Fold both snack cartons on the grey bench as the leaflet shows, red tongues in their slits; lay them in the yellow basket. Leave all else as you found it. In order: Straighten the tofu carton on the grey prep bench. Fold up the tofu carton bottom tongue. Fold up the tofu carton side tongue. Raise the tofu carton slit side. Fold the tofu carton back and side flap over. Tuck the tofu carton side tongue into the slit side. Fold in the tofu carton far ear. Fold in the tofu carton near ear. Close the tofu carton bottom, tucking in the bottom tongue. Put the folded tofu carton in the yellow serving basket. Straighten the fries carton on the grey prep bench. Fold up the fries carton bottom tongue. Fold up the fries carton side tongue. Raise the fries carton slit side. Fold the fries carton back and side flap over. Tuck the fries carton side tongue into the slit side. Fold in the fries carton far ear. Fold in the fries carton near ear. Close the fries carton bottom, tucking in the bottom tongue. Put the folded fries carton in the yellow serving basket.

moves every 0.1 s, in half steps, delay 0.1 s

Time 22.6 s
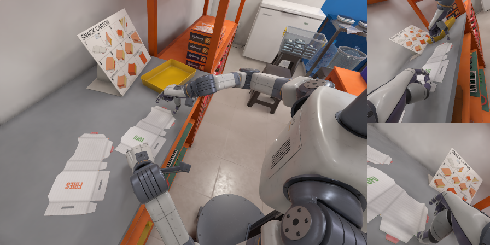C547 R497636399477597510411475539050t515504624i516594626m506543574r490540566l479539559e593614438 L483643330491597522531524408000t533422595i529390621m506459564r490463559l478463554e533658252

R507488477498500494500t500511485i500486483 L517494560492536498500e454480548
R507492474497500492500t501509493i500493495 L514494560493538500500e458478550
R507498474496500490500t500508499i501490495m500500498r500501498l500501499 L514494560493538500500e459476552
R507504474494498487500t500500498i500500498m500501500r500501500l500501500 L514494560492536498500
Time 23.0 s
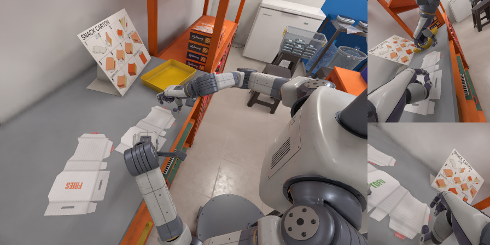C547 R499634394481598508410479539031t516516611i515579614m506543574r490540566l479539559e590613436 L486642343497598517506517402000t533422595i529390621m506459564r490463559l478463554e523654261

R507508477494498487500t500505497i501494496m500500498r500500499l500500499 L514494560492536498500
R507512477494500487500t500511495i501490496m500500497r500500497l500500497 L515496561491536501500e453458539
R508518476495500489500t500498498i500502497m500500501r500500501l500500501 L517498560493534500500e454456532
R507520474497500492500t500500498i500500497m500500501r500500501l500500501 L514506553494526499500e463464523
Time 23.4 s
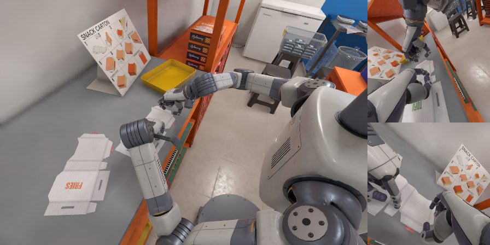C547 R500636389490599504409489539018t516524608i517570609m506544571r490540563l478539557e585613434 L490641355501599511480511403000t533422595i529390621m506459564r490463559l478463554e514647271

R508522479500500496500t500492500i499508499m500500503 L512514545497518499500e476476518
R504520483499500498500r500500501l501500501 L507512526e487486506
R505518485499498498500t500496500
R504512491
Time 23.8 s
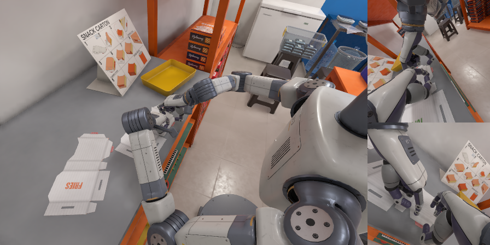C547 R502641384493600503408492539029t516517607i516577608m506544574r490540565l479539559e583616433 L492643363502600508469508405000t533422595i529390621m506459564r490463559l478463554e508641275

R503510493499500498500
R501518497
R500528500e506508498
R500528500e507504500
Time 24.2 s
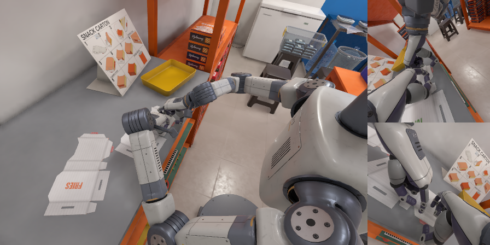C547 R502644383494600503408493539030t516516607i516578608m506544575r490540566l479539560e584617432 L492643363502600508470509405000t533422595i529390621m506459564r490463559l478463554e508641275

R500522500
R500512500
hold
hold
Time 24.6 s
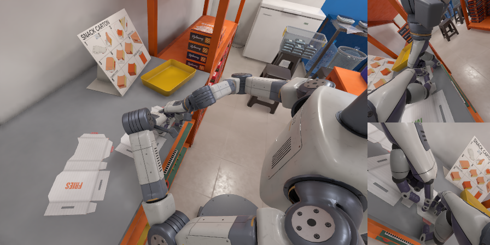C547 R502647383494600503408493539030t516516607i516578608m506544575r490540566l479539560e585618432 L492643363502600509470509405000t533422595i529390621m506459564r490463559l478463554e508641275

hold
L498500501
L498504501
R499506503t501499500 L497510502
L497518502
R498506504 L498522501
L500524500
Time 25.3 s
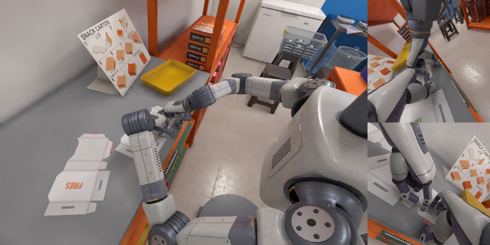C547 R502647383494600503408493539030t516516607i516578608m506544575r490540566l479539560e585618432 L492644363502600509470509405000t533422595i529390621m506459564r490463559l478463554e509641274

R497506502 L500522500
R493506504 L498522501
R488506507 Li500502501
R486506509
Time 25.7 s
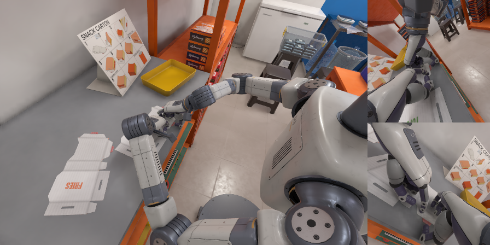C547 R502647383494600503408493539030t516516607i516578608m506544575r490540566l479539560e585618432 L491647363503599511470511405000t533422595i529388620m506459564r490463559l478463554e510642273

R490504506 Li500503502
R493500504t500499500 Li500504502
R495496503 Li500505502
R495494503
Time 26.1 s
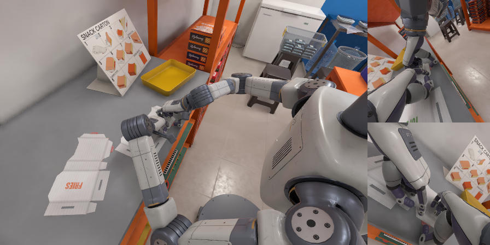C547 R500647384494600503408493539031t516515607i516578608m506544575r490540566l479539560e584618432 L491647363503599512470512405000t533422595i529387620m506459564r490463559l478463554e510643273

R495492503t500501500 L501516502i499506502
R499492503
R506496498 Li499506503
R511504498 Li499507503
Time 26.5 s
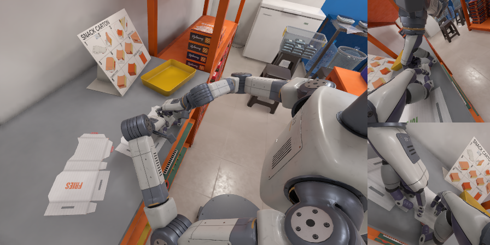C547 R500645384494600503408493539031t516515607i516578608m506544575r490540566l479539560e584617432 L491647363504599512470512406000t533422595i529388620m506459564r490463559l478463554e510643273

R506514498
R499514503
R492510505 Li499508503
R489502505
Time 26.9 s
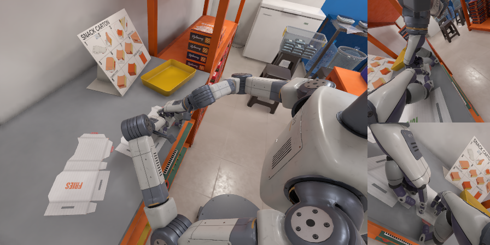C547 R502647384494600503408493539030t516516607i516578608m506544575r490540566l479539560e585618432 L492647363504599512470513406000t533422595i529388621m506459564r490463559l478463554e510643273

R489498505 Li499508503
R492496505
R492496505t500501499 Li499509503
R492498505
